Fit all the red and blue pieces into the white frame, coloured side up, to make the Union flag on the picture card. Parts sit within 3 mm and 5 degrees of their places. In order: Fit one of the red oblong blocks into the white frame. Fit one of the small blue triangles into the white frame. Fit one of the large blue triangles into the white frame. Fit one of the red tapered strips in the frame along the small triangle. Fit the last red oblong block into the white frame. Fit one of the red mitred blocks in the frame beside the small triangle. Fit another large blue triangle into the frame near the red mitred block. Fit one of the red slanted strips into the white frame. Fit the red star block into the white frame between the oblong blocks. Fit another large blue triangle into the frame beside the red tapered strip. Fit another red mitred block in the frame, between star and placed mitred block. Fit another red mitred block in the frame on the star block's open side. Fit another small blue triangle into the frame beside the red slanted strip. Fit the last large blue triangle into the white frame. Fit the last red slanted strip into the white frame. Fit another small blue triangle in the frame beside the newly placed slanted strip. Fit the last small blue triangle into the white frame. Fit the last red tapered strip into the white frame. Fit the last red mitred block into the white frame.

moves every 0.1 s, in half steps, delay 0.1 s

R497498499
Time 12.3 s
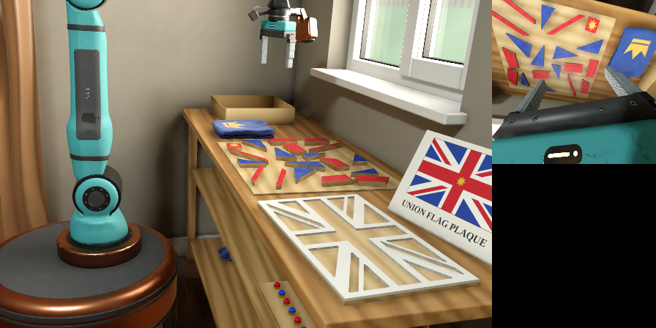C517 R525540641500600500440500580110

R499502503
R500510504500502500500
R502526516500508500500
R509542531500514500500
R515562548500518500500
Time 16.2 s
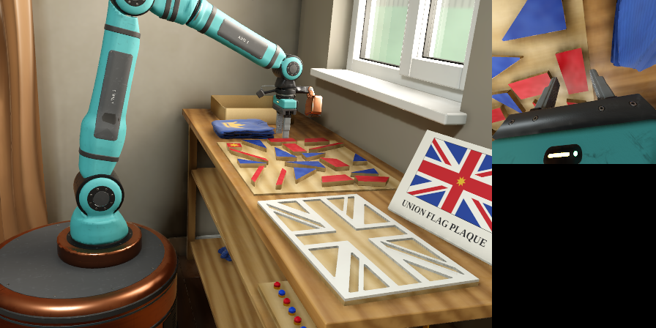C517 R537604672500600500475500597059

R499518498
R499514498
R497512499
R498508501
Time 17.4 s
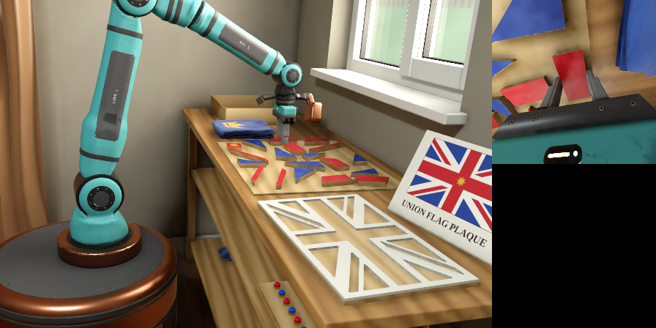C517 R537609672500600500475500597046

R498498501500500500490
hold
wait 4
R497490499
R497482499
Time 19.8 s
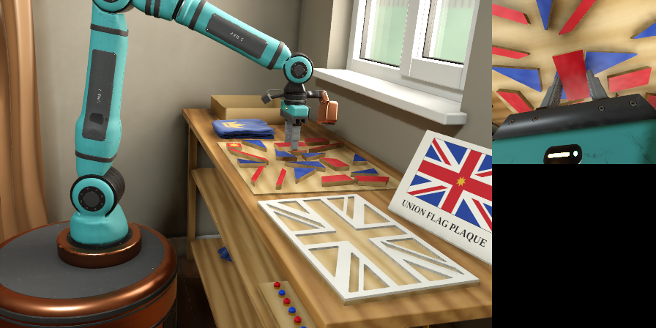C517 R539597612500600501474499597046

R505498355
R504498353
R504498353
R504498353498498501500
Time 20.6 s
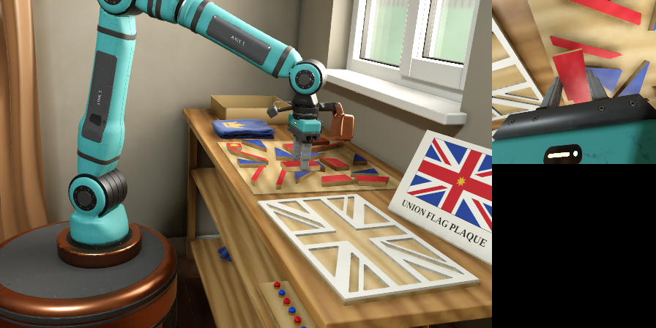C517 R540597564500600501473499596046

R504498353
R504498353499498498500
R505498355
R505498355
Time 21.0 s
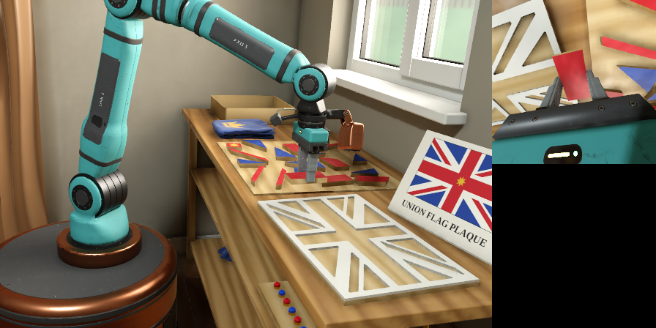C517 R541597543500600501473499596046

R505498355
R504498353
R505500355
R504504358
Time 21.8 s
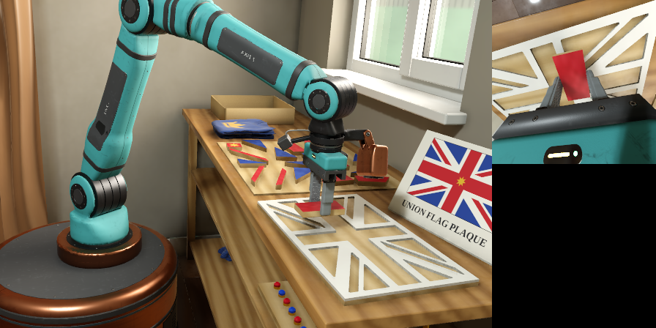C517 R543599494500600501472499596046

R499516451
R499514472
R499510487
R498506494
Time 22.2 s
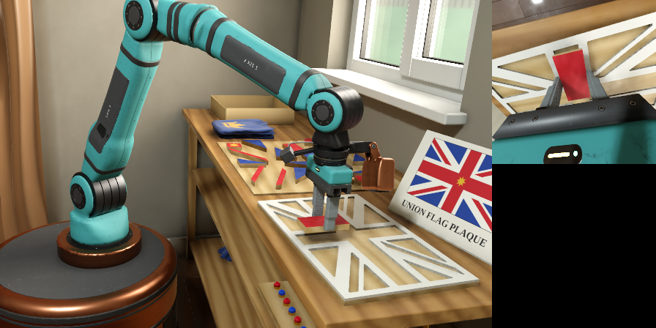C517 R543602484500600501472499596046

hold
R497500499
hold
R498498501
hold
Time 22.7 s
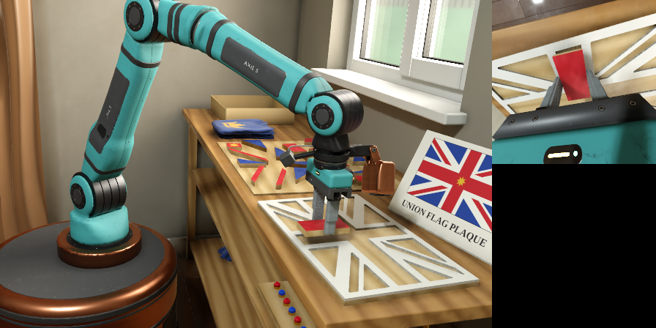C517 R543603483500600500472500596046

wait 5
R496502500500498500500
R494506500500496500500
R494512500
R496516502499496498500
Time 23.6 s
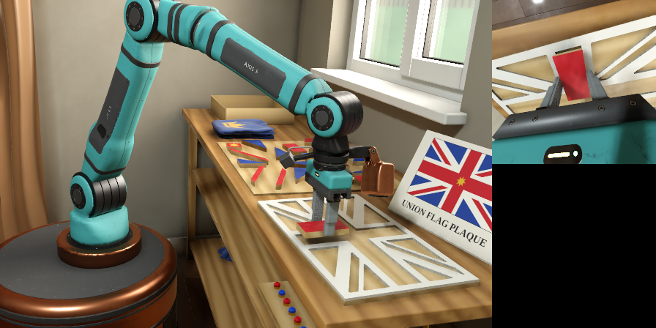C517 R543604483500600500470500596046

R496516502
R498514501
R497510499500500500500
R497508499500500500510
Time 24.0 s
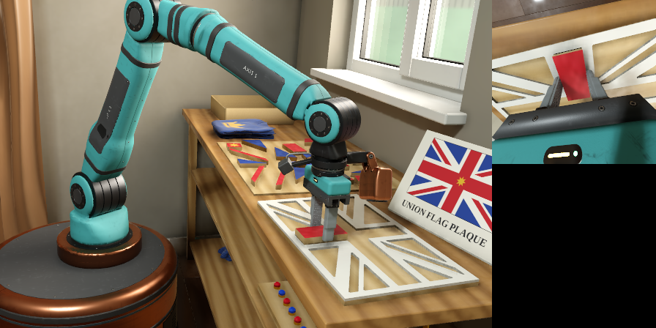C517 R543607483500600500469500595046

R497506499500500500507
hold
R498498501
hold
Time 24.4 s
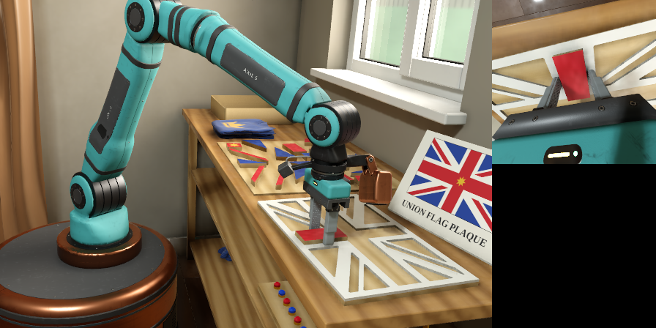C517 R543608483500600500469500595053

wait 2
R498490501
R498482501
R497470503
R495462509500502500500
R488456529500506500500
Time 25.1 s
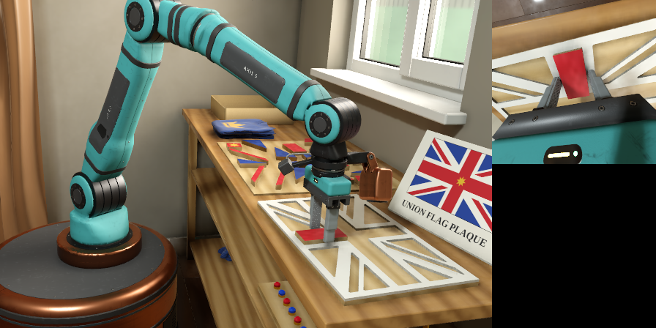C517 R543606483500600500469500595053

R480454551500512500503
R469458582500516500500
R462466607500518500500
R456480624500518500500
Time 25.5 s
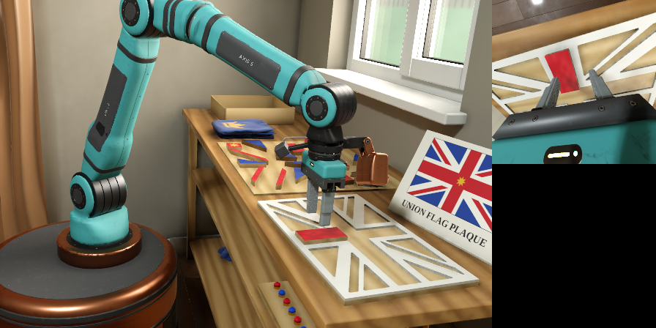C517 R540600490500600500474500597056

R455490631500520500500
R454496634500520500500
R453498632502520499500
R452498635502518499500
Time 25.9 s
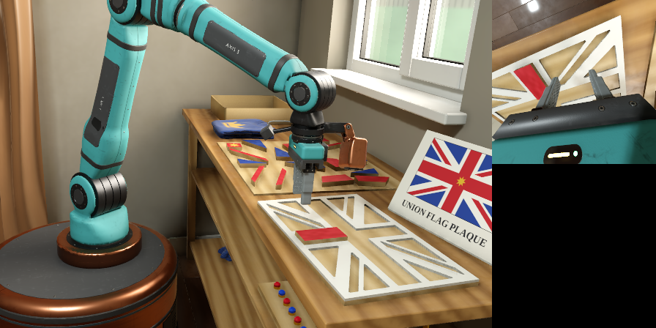C517 R534597511500600499485501599056

R452496635502518499500
R452496635502520499500
R452496635500520500500
R454498634500520500500
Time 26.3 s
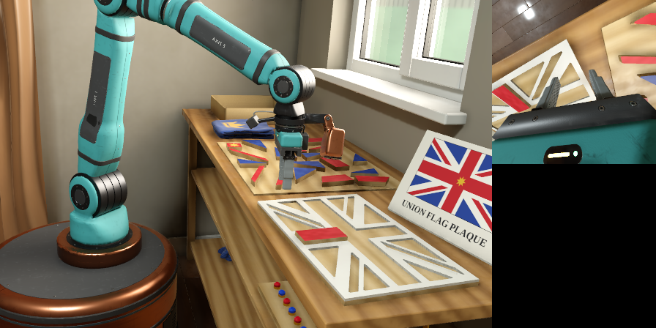C517 R527597531500600500494500600056

R454498634500520500500
R452498635502520499500
R452496635503518501500
R452496635503518501500
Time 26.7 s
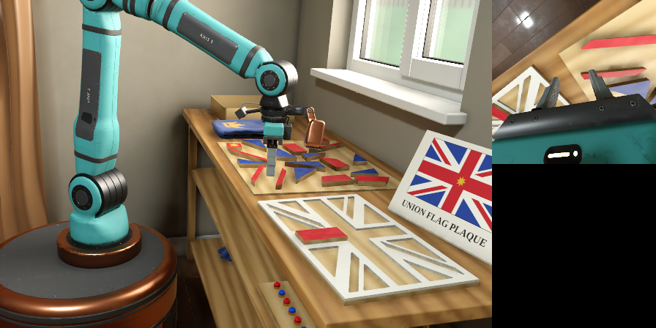C517 R519598556500600499508501600056

R454496634502518499500
R453500632502520499500
R452502630502520499500
R457508622503520501500
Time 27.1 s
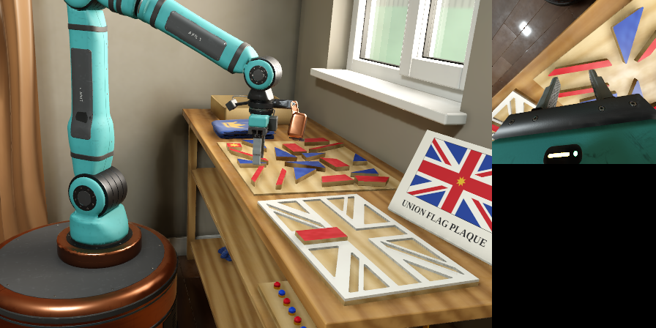C517 R512597578500600499518501598056

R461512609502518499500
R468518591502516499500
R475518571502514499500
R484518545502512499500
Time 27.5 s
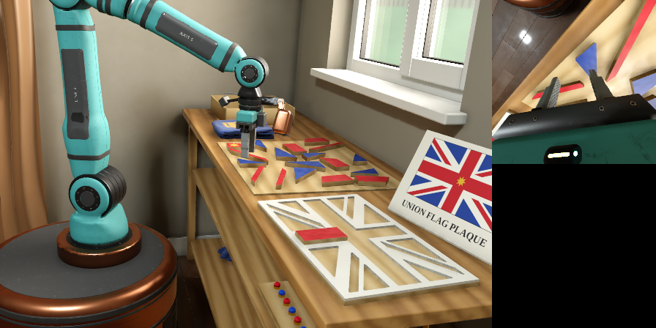C517 R505600597500600499529501596056

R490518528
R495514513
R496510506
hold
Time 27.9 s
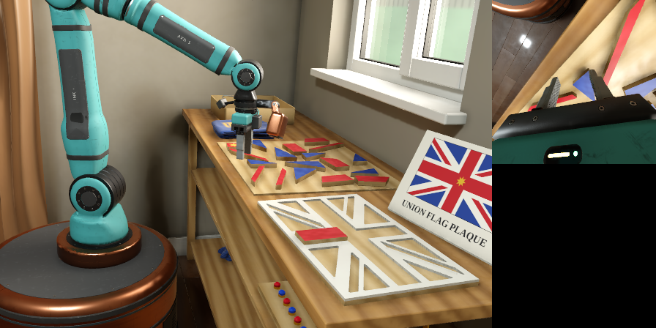C517 R503603603501600500534500594056

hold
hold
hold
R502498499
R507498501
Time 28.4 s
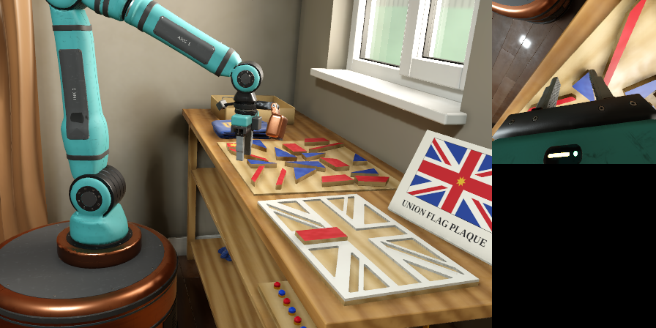C517 R503604603501600500534500594056

R518498501500498500500
R529498501500496500495
R532498500
R532498500500496500500
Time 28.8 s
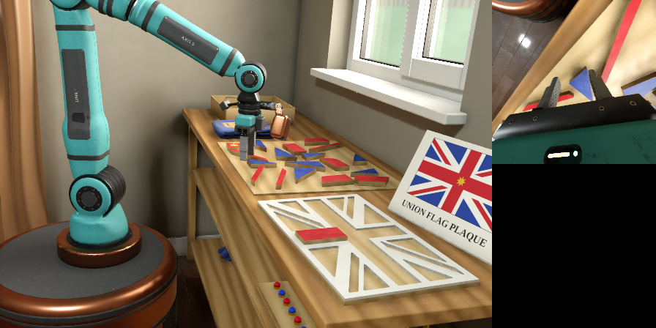C517 R507604603500600500533500595051

R523496499
R515498500
hold
hold
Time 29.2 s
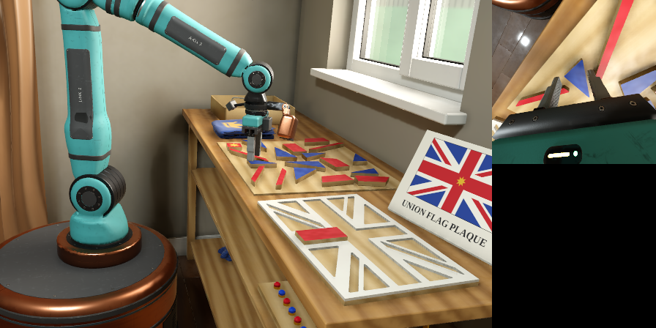C517 R511604603500600500531500595051

R500496500
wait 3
R496506502
R496514502
R498520501
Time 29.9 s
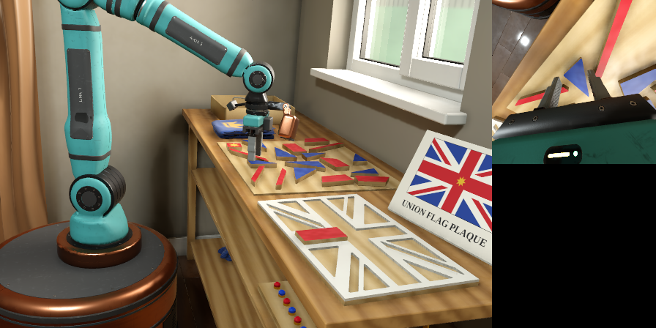C517 R511604603500600500531500595051

R497520499
R497518499
R497514499
R498508501500498500500
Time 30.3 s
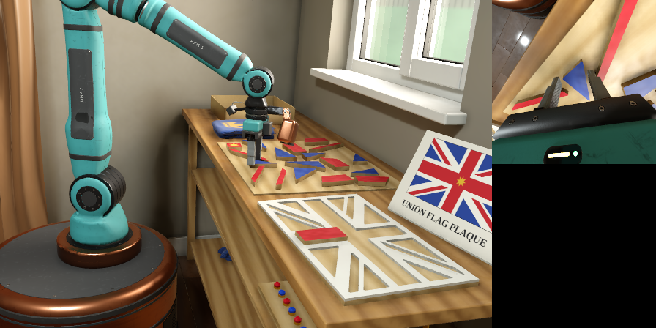C517 R511607603500600500531500595051

hold
hold
R498498501500500500460
R498498501500500500460
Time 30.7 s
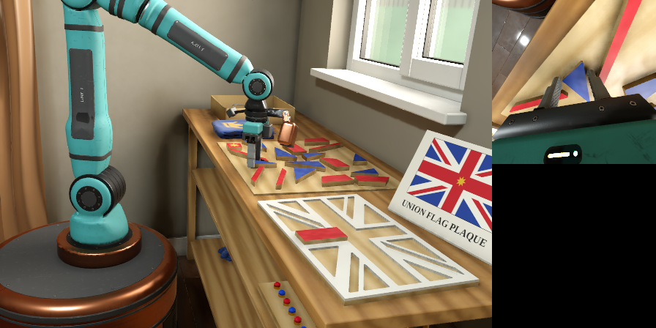C517 R511609603500600500531500595051

R498498501500500500460
R497498499500500500490
R497498499500500500490
R497498499500500500490
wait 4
R498490501
R498482501
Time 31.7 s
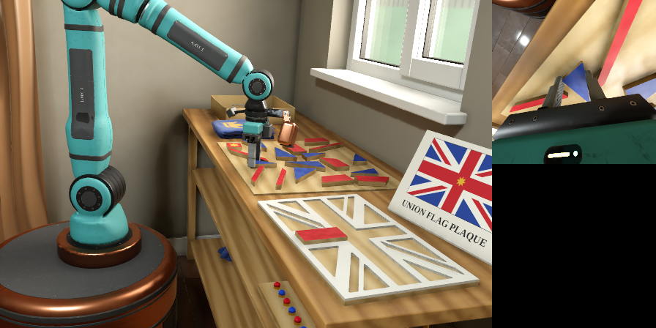C517 R511609603500600500531500595041

R499470498500504500500
R503460492500508500500
R514452477500522500500
R530450457500536500500
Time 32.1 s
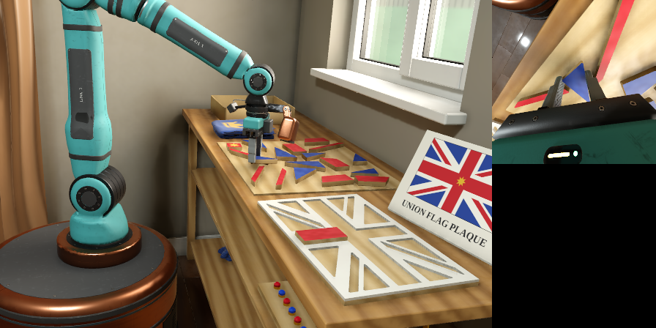C517 R511604602500600500533500594041

R552458431500550500500
R568468407498558501500
R579482392498562501500
R583490386498564501500
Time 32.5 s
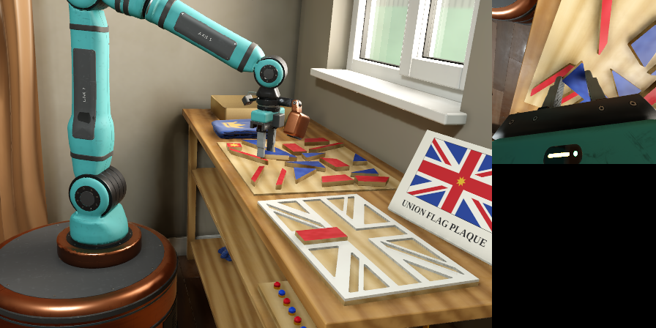C517 R520598591500600501558500581041

R584496383497566499500
R586498382497566499500
R586498382497566499500
R586498382500566500500
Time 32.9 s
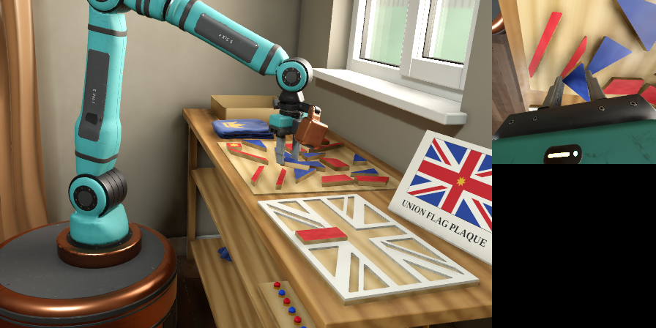C517 R534597572500600500584500554041

R584500385500564500500
R583504386499564498500
R578508394497564499500
R569512405497564499500
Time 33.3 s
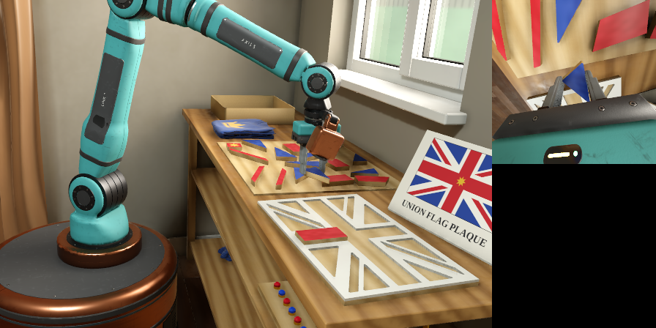C517 R547598555499600501597500524041

R557514422498558501500
R544516439500550500500
R529516460500536500500
R516514476499524498500
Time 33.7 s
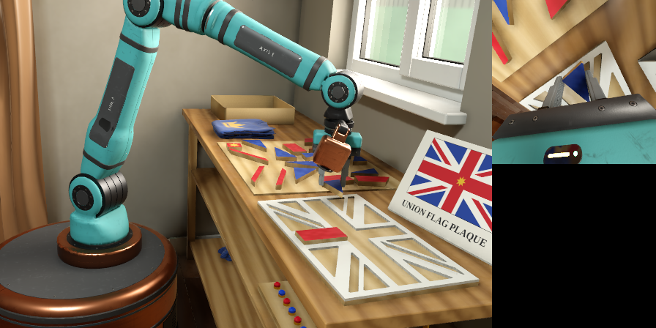C517 R558601539499600500599501487041

R506512489
R500506496
hold
hold
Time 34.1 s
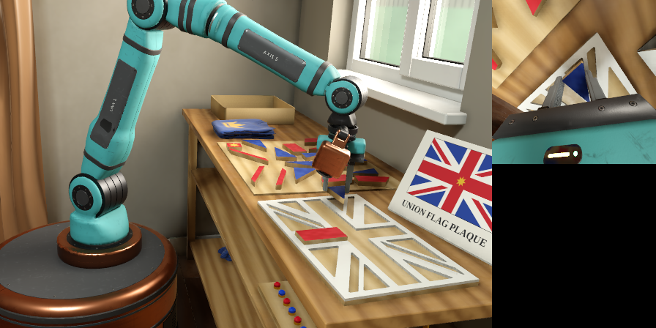C517 R559603537500600500598500480041

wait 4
R498502501500504500500
R500506500500506500500
R499512498500506500500
R499516498
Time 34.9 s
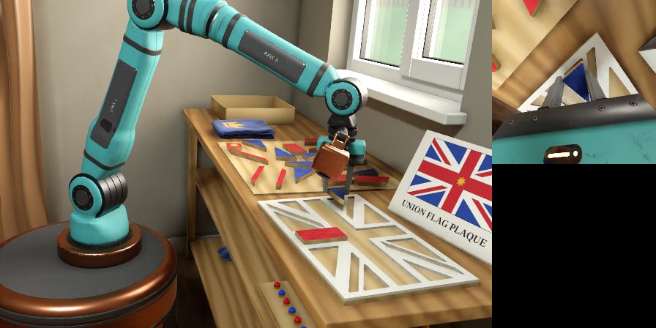C517 R560604537500600500597500478041

R497516499
R498514501
R498512501
R498510501500500500510
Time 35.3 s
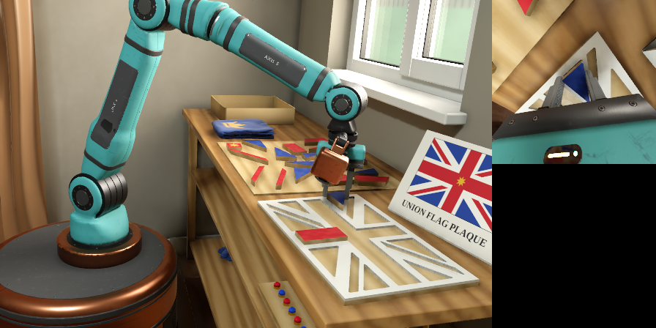C517 R560607537500600500597500477041

R498506501500500500507
hold
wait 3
R496490500
R496482502
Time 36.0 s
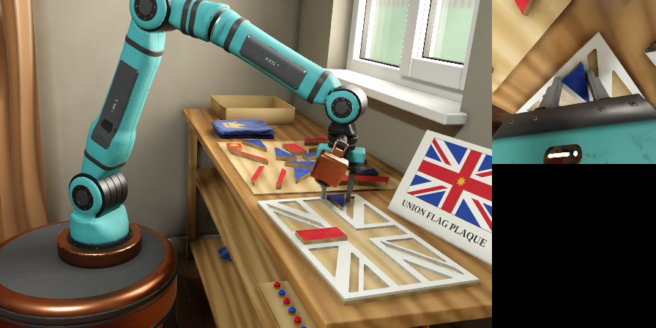C517 R560608537500600500597500477048

R497470503500502500500
R495462509
R492456527500508500500
R484454550500512500520
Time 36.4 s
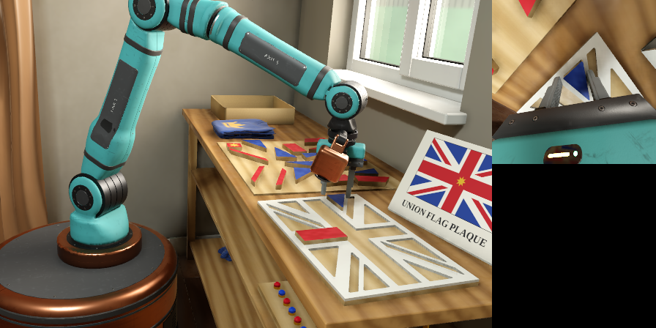C517 R559605538500600500597500476048

R475458582500516500500
R468468606500518500500
R462480624500520500500
R461488631500520500500
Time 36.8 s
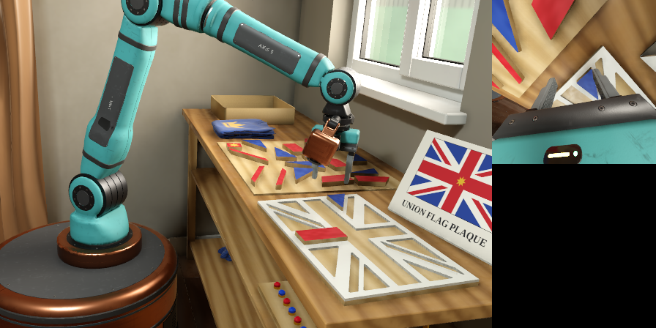C517 R556599549500600500595500469068

R462496633500520500500
R461502631502520499500
R464510623502522499500
R466512611502520499500
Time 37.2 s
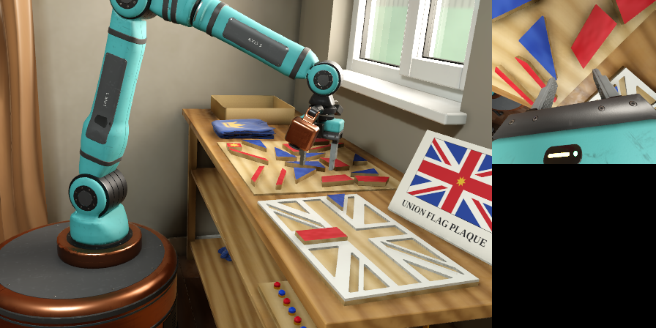C517 R551598568500600499591500459068

R473518591500518500500
R478518572500516500500
R485520547503512501500
R490518528503508501500
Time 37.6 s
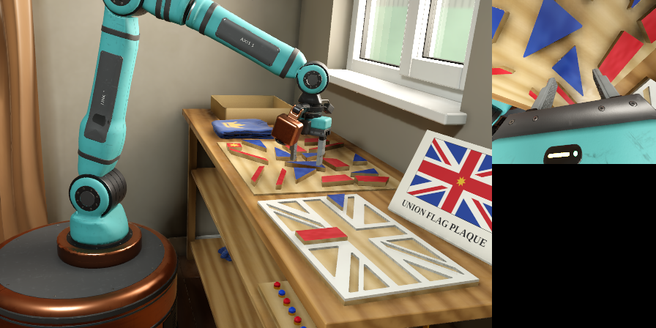C517 R546601587500600499585499448068

R495514513
R496510506
hold
hold
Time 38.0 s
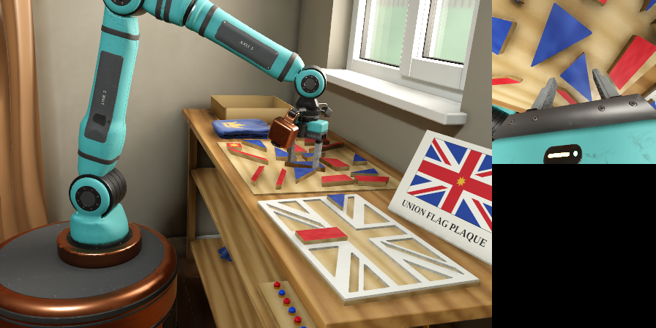C517 R545604590499600500583501445068

hold
R498506501
R498514501
R498520501
R497520499
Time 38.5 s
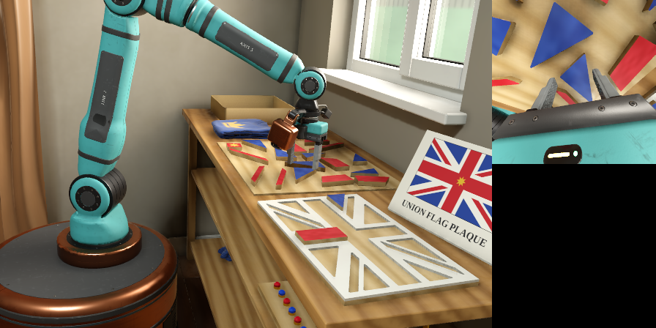C517 R545605591499600500583501445068

R497516499
R497512499
hold
hold
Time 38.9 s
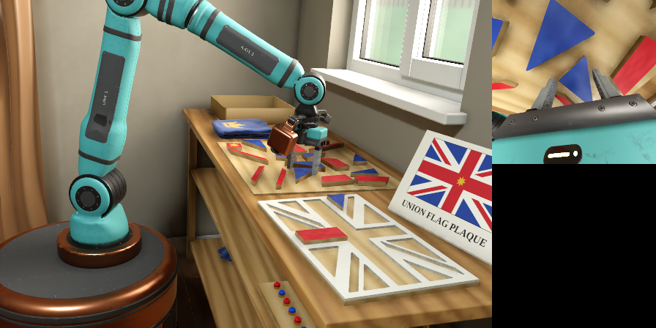C517 R545608590499600500583501445068

hold
R498498501499500498460
R498498501499500498460
R496498502500500500460
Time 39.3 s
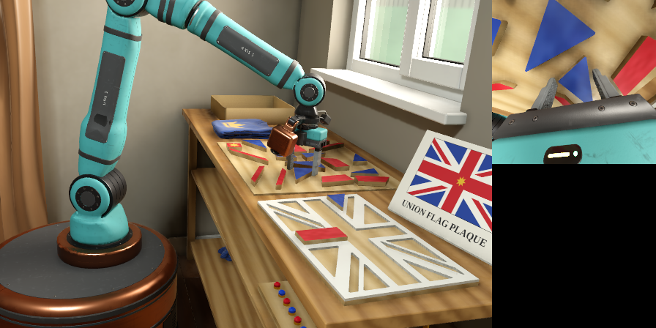C517 R545609590500600500583500445067

R496498502500500500490
R498498501500500500490
R498496501500500500490
hold
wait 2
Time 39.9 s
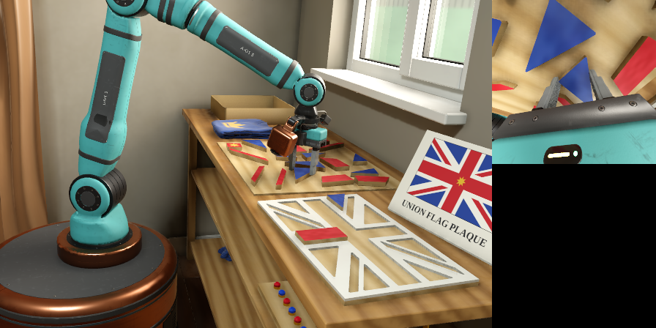C517 R545609591500600500583500445055

hold
R497498499
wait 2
R498490501
R498482501
R497468499
R498458490
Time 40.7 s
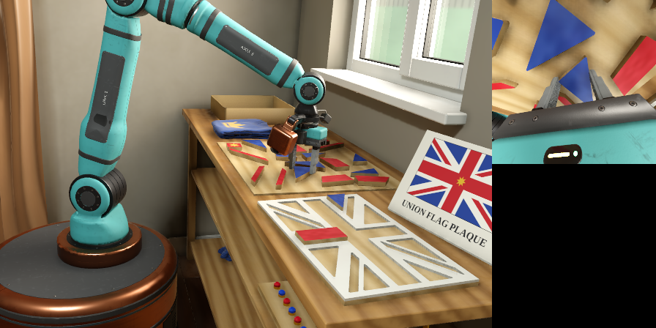C517 R545608590500600500583500445055

R497452471500498500500
R498452447500494500500
R496458417500492500500
R494468392500492500500
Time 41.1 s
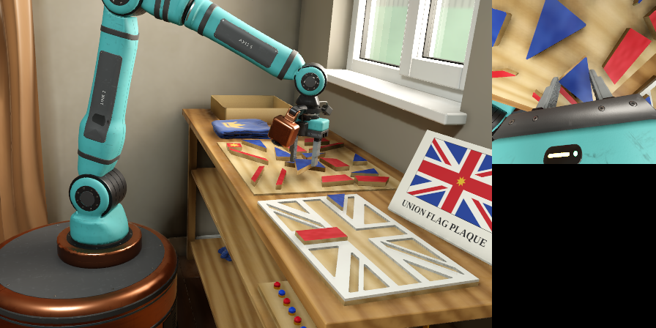C517 R545601585500600500584501447055

R496480374499490498500
R494490366499490498500
R495494363497490499500
R495496362498490501500
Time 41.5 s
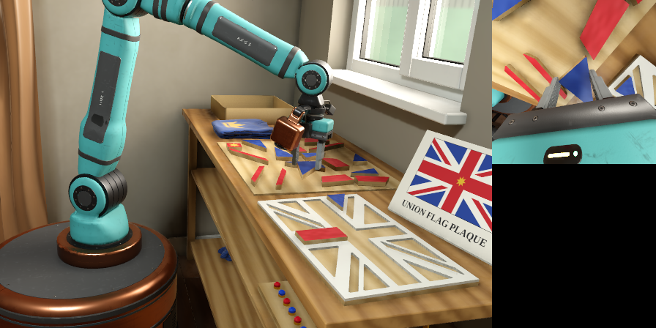C517 R544598565500600501587500451055

R495498362498490501500
R495498362498490501500
R495498362497492499500
R495496362497492499500
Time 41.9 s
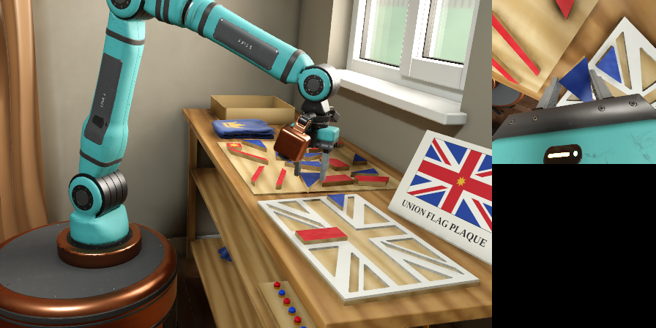C517 R544597542500600501590501456055

R495498362497490499500
R495498362498490501500
R495498362498490501500
R495498362500490500500
